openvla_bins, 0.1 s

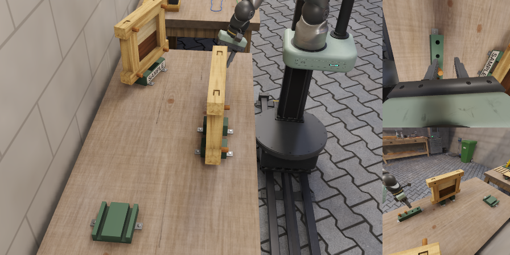R 125 -262 1664, -35 80 49, -93 -24 -26, 38. Base. Camera 1006, 0 -76 -65

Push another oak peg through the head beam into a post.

129 119 134 123 140 121 88 128 128 128
